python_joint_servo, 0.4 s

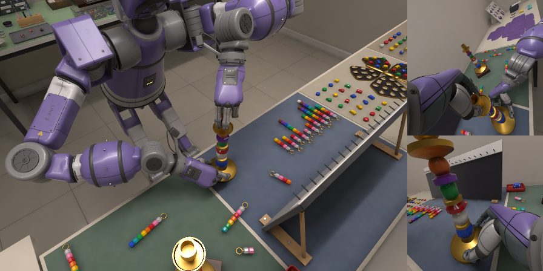R joints 84 55 -76 122 44 -32 81, 465 -20 23, -12 70 -71, 98 18 1, 42, tips 17 8 125, 16 85 126, 6 44 68, -10 42 60. L joints 143 38 -89 119 86 -65 42, 461 -2 229, 0 0 -100, -71 70 0, 22, tips 15 -28 124, 23 -65 125, 6 -65 125, -10 -41 57. Torso joints 342. Base. Camera 797 -315 666, -54 40 -74, 62 78 -3
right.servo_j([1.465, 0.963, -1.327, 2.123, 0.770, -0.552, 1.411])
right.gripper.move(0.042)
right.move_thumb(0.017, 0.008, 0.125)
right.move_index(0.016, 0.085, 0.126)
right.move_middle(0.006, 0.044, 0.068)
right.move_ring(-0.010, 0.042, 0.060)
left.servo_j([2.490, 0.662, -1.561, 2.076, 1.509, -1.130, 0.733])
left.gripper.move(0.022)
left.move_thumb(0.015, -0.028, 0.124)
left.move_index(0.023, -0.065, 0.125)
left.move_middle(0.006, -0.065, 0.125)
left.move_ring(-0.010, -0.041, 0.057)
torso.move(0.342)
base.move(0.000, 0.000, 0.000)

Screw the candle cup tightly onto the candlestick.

right.servo_j([1.466, 0.961, -1.333, 2.117, 0.777, -0.553, 1.406])
right.gripper.move(0.038)
right.move_thumb(0.015, 0.011, 0.125)
right.move_index(0.015, 0.082, 0.126)
right.move_middle(0.006, 0.043, 0.069)
right.move_ring(-0.010, 0.041, 0.061)
left.servo_j([2.273, 0.602, -1.368, 1.749, 2.013, -1.242, -0.451])
left.gripper.move(0.007)
left.move_thumb(0.015, -0.039, 0.122)
left.move_index(0.023, -0.061, 0.124)
left.move_middle(0.006, -0.060, 0.123)
left.move_ring(-0.010, -0.042, 0.057)
